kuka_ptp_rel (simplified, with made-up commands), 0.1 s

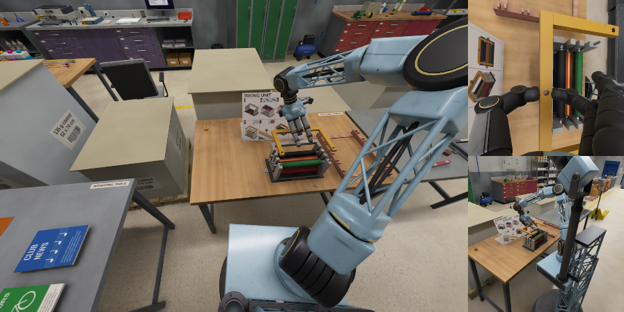R joints 39 37 56 103 -51 81 -153, 649 -96 192, -18 -40 -90, -96 -11 24, 15, tips 0 -21 156, 30 94 176, 0 18 160, -30 105 172. Torso joints 484. Base. Head 3 52. Camera 16 207 769, 62 3 -79, 5 -100 0

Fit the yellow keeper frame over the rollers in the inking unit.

PTP_REL {A1 0.17, A2 -0.44, A3 -0.12, A4 1.43, A5 -0.57, A6 -1.01, A7 0.78}
GRIP(0.4)
